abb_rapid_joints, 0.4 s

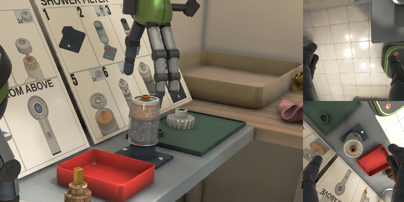R joints -42 24 70 -40 -81 -106, 545 93 1008, 2 -2 -100, -87 50 -3, 123, tips 0 -70 147, 12 71 147, -12 70 147. L joints 52 22 68 23 -116 32, 426 582 977, 14 10 -99, -15 -98 -12, 126, tips 0 75 145, 12 -74 147, -12 -74 147. Torso joints 834. Base. Camera 105 791 1179, 50 -83 -25, -84 -53 5
T_ROB_R: MoveAbsJ [-41.6,23.7,69.8,-39.9,-80.5,-106.2], vmax, fine, tool0;
T_ROB_R: g_MoveTo 122.9;
T_ROB_R: Set_thumb [0.0,-69.5,146.7];
T_ROB_R: Set_index [11.5,70.5,146.8];
T_ROB_R: Set_middle [-11.5,70.4,146.9];
T_ROB_L: MoveAbsJ [51.5,22.1,68.2,23.1,-115.5,32.2], vmax, fine, tool0;
T_ROB_L: g_MoveTo 126.1;
T_ROB_L: Set_thumb [0.0,75.2,145.4];
T_ROB_L: Set_index [11.5,-74.1,146.5];
T_ROB_L: Set_middle [-11.5,-74.1,146.5];
Set_torso [833.9];
Set_base [0.0,0.0,0.0];

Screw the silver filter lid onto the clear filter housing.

T_ROB_R: MoveAbsJ [-40.9,22.9,71.0,-39.8,-80.7,-106.9], vmax, fine, tool0;
T_ROB_R: g_MoveTo 119.1;
T_ROB_R: Set_thumb [0.0,-66.5,145.3];
T_ROB_R: Set_index [11.5,64.7,146.3];
T_ROB_R: Set_middle [-11.5,65.3,146.4];
Set_base [-0.1,0.0,0.0];
